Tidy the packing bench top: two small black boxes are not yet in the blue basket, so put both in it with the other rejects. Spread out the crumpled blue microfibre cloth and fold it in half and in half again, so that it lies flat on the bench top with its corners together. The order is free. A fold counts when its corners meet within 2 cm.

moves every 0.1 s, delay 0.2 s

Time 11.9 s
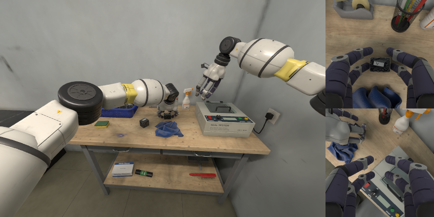C528 R577576443479595523574500568035t529470735i529530734m471530734r471470734e644534324 L511630464497582557600500505040t529532734i529467735m471454735r471548735e429542336

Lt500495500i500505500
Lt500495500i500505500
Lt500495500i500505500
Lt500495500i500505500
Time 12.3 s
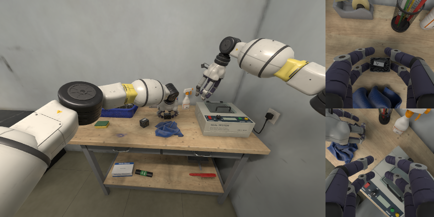C528 R577576443479595523574500568035t529470735i529530734m471530734r471470734e644534324 L511630464497582557600500505026t529525734i529473735m471454735r471548735e429542336

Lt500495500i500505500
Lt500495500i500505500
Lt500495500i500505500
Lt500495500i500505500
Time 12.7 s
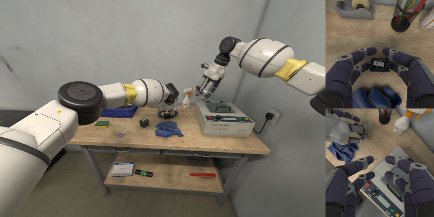C528 R577576443479595523574500568035t529470735i529530734m471530734r471470734e644534324 L511630464497582557600500505014t529518734i529479735m471454735r471548735e429542336

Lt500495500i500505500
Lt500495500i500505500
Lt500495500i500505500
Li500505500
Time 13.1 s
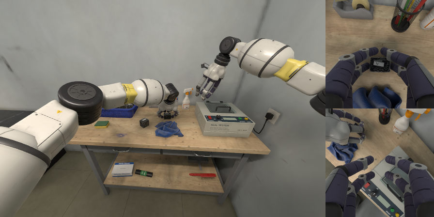C528 R577576443479595523574500568035t529470735i529530734m471530734r471470734e644534324 L511630464497582557600500505002t529512734i529485735m471454735r471548735e429542336

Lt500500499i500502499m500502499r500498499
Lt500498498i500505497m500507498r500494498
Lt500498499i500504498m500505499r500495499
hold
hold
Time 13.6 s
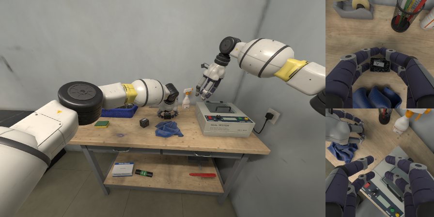C528 R577576443479595523574500568035t529470735i529530734m471530734r471470734e644534324 L511630464497582557600500505000t529510734i529488734m471455734r471547734e429542336

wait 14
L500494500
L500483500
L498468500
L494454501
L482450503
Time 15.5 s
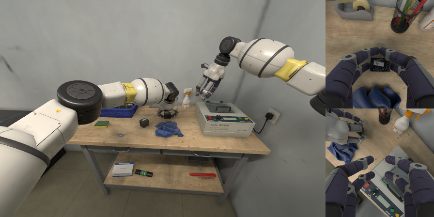C528 R577576443479595523574500568035t529470735i529530734m471530734r471470734e644534323 L511625464497582557600500505000t529510734i529488734m471455734r471547734e429539335

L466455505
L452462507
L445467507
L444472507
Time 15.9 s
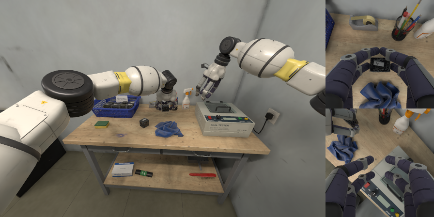C528 R577576443479595523574500568035t529470735i529530734m471530734r471470734e644534324 L500606466497582557600501505000t529510734i529488734m471455734r471547734e419529333

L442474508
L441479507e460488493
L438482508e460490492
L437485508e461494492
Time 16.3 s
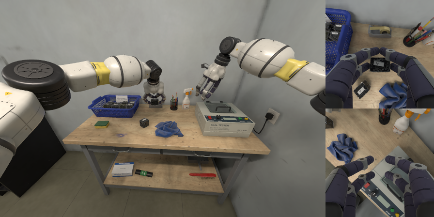C528 R577576443479595523574500568035t529470735i529530734m471530734r471470734e644534323 L477593469498582557600500504000t529510734i529488734m471455735r471547734e400523331

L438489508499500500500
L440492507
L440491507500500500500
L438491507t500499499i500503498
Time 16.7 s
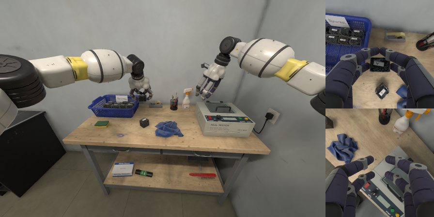C528 R577575443479595523574500568035t529470735i529530734m471530734r471470734e644534323 L450587473498582557600500504000t529510734i529488734m471455735r471547734e383522328

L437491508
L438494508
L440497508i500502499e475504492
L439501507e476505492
